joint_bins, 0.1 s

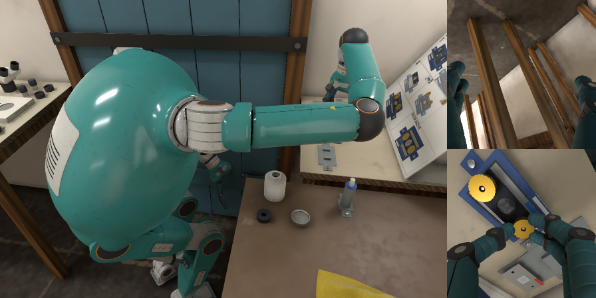R joints 109 62 -56 89 -92 102 133, 590 -199 806, 1 1 -100, -13 99 1, 15, tips 0 -16 145, 12 15 146, -12 15 146. L joints 22 25 -42 114 17 -47 -139, 310 -29 457, 32 -62 -72, 92 2 40, 126, tips 0 75 145, 12 -74 147, -12 -74 147. Torso joints 274. Base. Camera -152 -727 1353, 39 67 -63, 84 -53 -5

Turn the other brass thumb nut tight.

128 128 128 128 128 128 133 0 128 128 128 128 128 128 128 128 128 128 128 128 128 128 128 128 255 128 128 128 128 128 128 128 128 128 128 128 128 128
